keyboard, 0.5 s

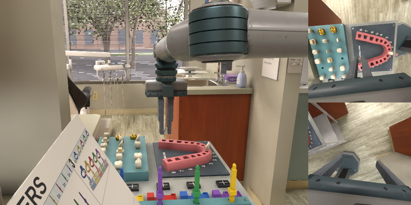R 345 146 1241, 0 100 0, 44 0 90, 128. L 37 297 817, -1 100 0, 99 1 14, 14. Base. Camera 374, 0 24 97, 100 0 0

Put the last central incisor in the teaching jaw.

L> d97 f1 w21 q3 x2
